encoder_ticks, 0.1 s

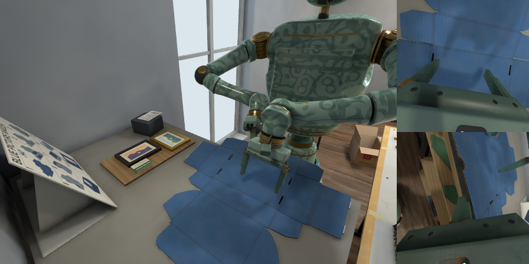R joints 74 37 -114 130 28 -83 44, 395 -68 28, 63 32 -71, 75 0 66, 0. L joints 82 16 -92 78 92 -87 91, 561 50 47, 23 -5 -97, 1 -100 5, 105. Torso joints 348. Base. Camera 1012 248 474, -62 -62 -48, -69 72 -5
2886,2465,756,3529,2369,1103,2545,0,2977,2231,1004,2931,3091,1062,3088,105,348,0,0,2048

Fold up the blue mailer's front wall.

2887,2465,755,3528,2369,1106,2544,0,2959,2200,978,2899,3053,1059,3109,105,348,0,0,2048
